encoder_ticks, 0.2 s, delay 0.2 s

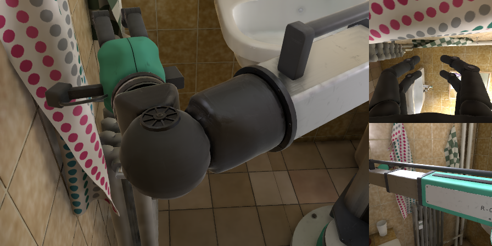R joints 16 140 140 -81 -104 94, 660 -418 1094, -49 -86 -16, -11 -12 99, 40, tips 18 -28 146, 18 28 146, -18 28 146, -18 -28 147. Torso joints 802. Camera 917 -67 1347, -55 -48 -68, -67 75 0
2228,140,140,1129,865,3123,40,18,-28,146,18,28,146,-18,28,146,-18,-28,147,802

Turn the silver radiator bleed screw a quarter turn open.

2228,140,140,1132,865,3123,40,18,-28,147,18,28,147,-18,28,147,-18,-28,147,761
